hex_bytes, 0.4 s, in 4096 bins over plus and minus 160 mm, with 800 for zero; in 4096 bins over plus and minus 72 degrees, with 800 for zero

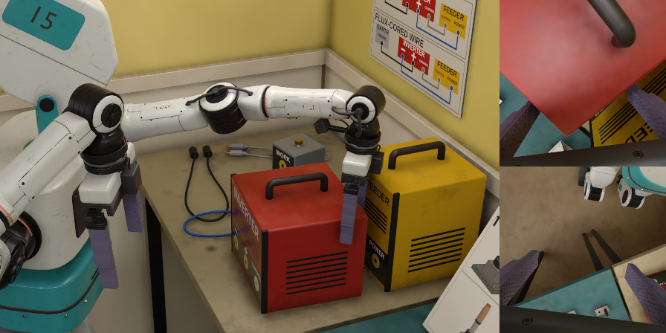R -200 738 1095, 6 99 9, 16 -10 98, 128. L 211 898 1447, -4 100 2, 29 0 96, 128. Base. Camera 1066, 0 47 88, 100 0 0

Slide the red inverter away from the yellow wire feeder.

80080080080080080000096E81B8178058157DF0008038007FF
